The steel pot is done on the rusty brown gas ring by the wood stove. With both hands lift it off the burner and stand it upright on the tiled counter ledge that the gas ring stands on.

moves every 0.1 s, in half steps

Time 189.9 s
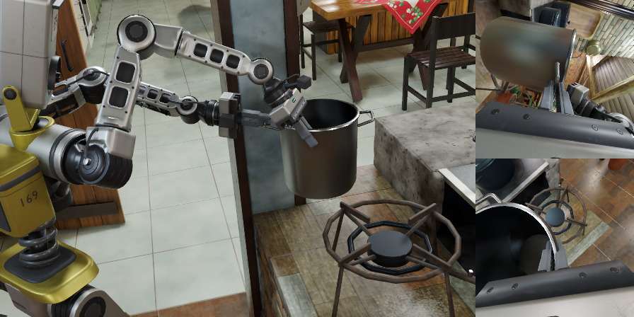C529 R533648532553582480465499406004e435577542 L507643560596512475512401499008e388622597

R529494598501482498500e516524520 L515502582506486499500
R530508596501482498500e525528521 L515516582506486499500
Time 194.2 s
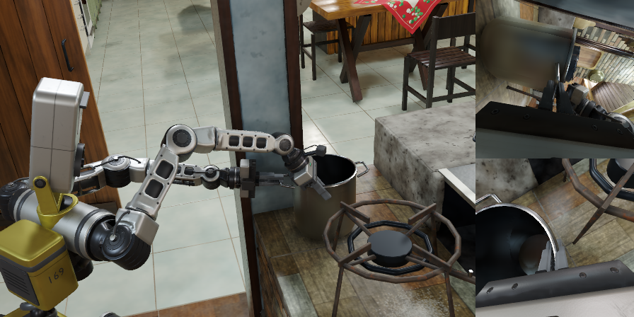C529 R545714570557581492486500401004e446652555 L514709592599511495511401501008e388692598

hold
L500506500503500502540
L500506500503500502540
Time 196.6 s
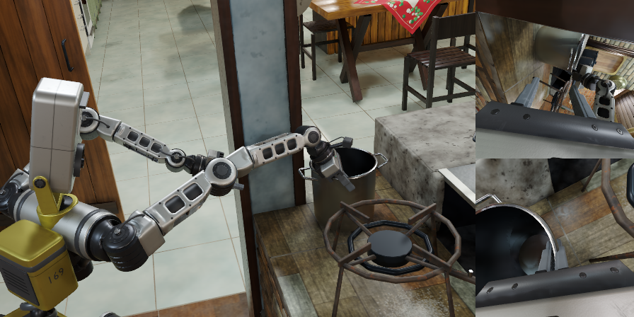C529 R564715580557582497494501400004e470674545 L486706593593535496535406499059e371654607

R503500499498502499540
R503500499498502499540
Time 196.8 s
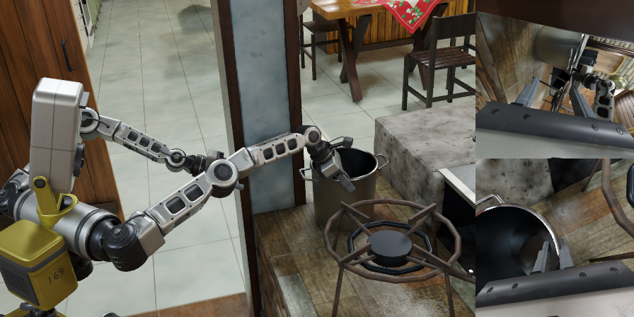C529 R564714580557582496493500400030e471675544 L486706593593535496535406499059e371654607

R501502498498502499540
R500502500499500497516
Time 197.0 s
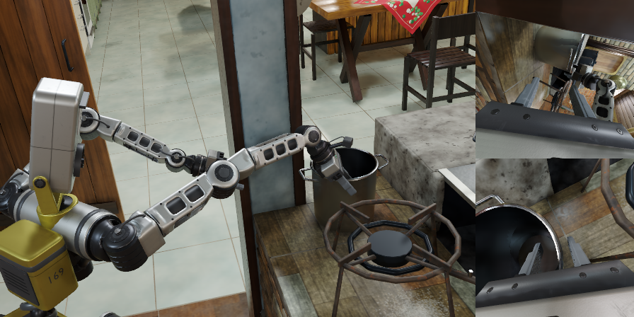C529 R564715580557582496493500400060e472676544 L486706593593535496535406499059e371654607

R500502500
R499500502500500500500
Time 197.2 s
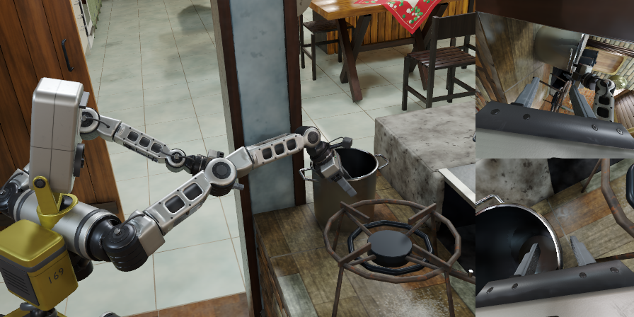C529 R564715580558582496493500400060e470675545 L486706593593535496535406499059e371654607

hold
R501500498
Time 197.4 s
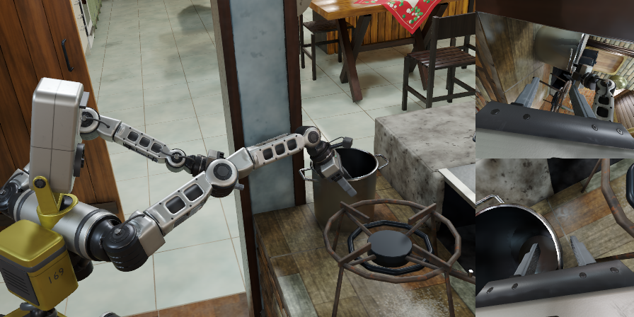C529 R564715580557582496493500400060e471675545 L486706593593535496535406499059e371654607

R497496501
R487482501
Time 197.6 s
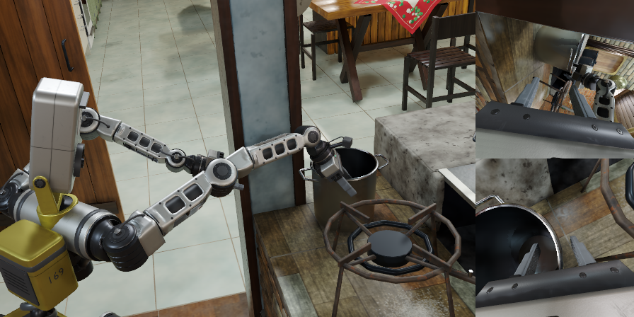C529 R564714580557582496493500400060e471675545 L486706593593535496535406499059e371654607

R473462501
R456438502
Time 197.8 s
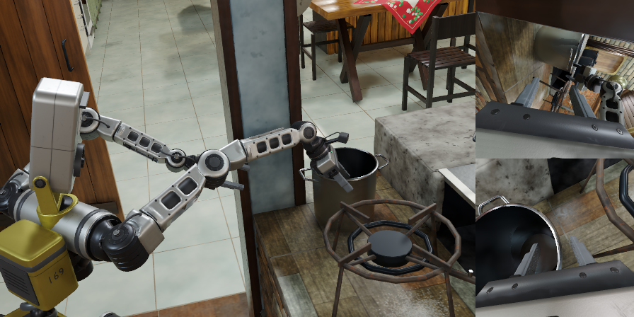C529 R560709580557582496493500400060e466670548 L486706593593535496535406499059e371654607

R443426496
R434428480
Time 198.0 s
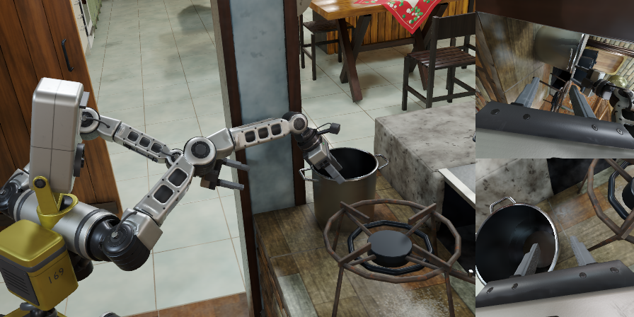C529 R554701579558582496493500400060e458661551 L486706593593535496535406499059e371654607

R430438461
R430454442
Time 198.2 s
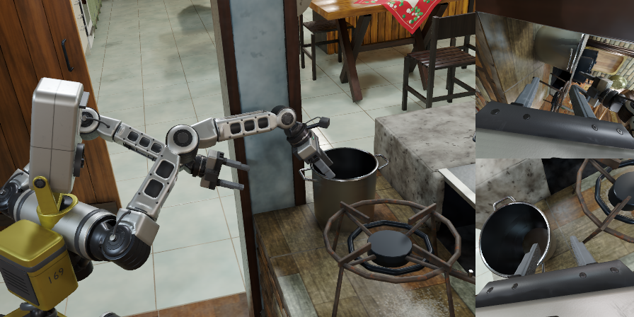C529 R546695574558581496493500400060e448652553 L486706593593535496535406499059e371654607

R436468429e421428489
R444480429
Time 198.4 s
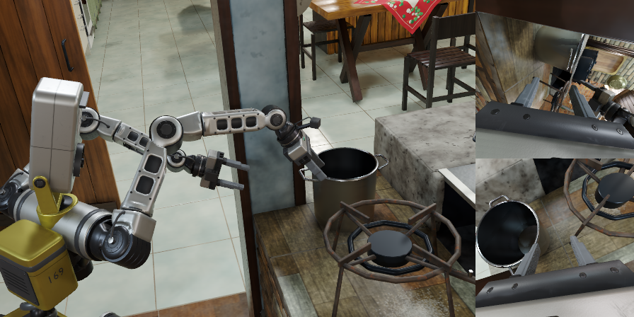C529 R540691567558581496493500400060e440644552 L486706593593535496535406499059e371654607

R455488441
R474496466
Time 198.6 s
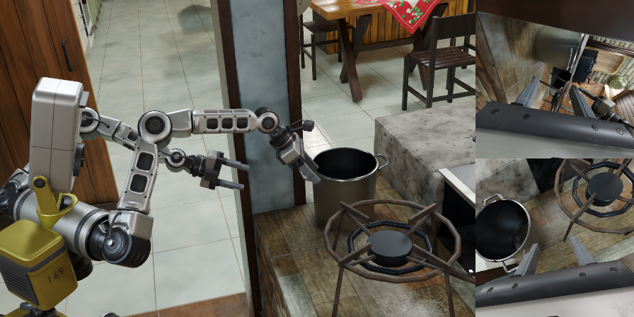C529 R535690561558582496493500400060e434639551 L486706593593535496535406499059e371654607

R492500487
hold
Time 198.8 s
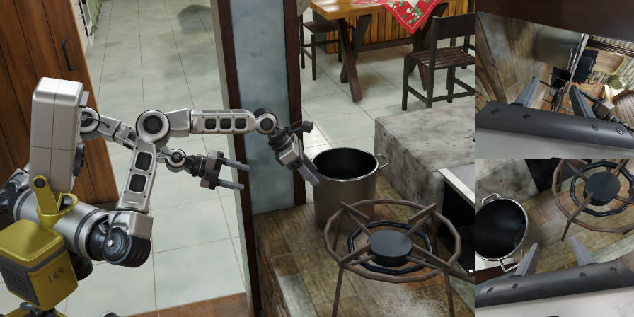C529 R535690560558582496493500400060e432639550 L486706593593535496535406499059e371654607

hold
hold
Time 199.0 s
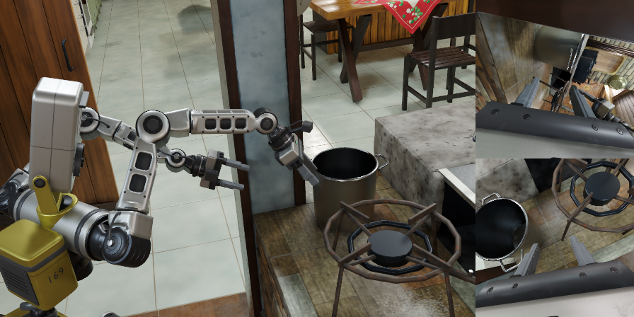C529 R535690561557582496493500400060e432639550 L486706593593535496535406499059e371654607

hold
hold
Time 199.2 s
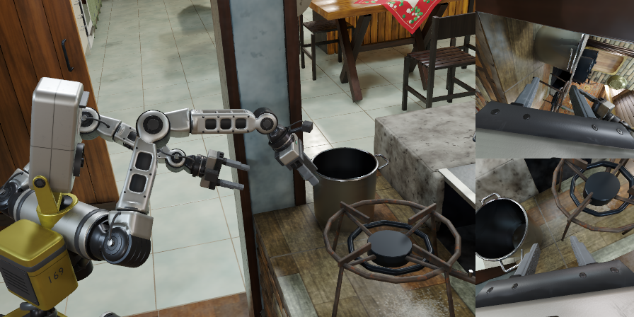C529 R535690561557582496493500400060e432639550 L486706593593535496535406499059e371654607

hold
hold
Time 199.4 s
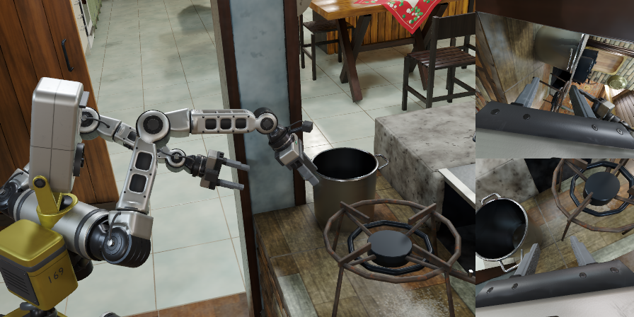C529 R535690561557582496493500400060e433639550 L486706593593535496535406499059e371654607

done
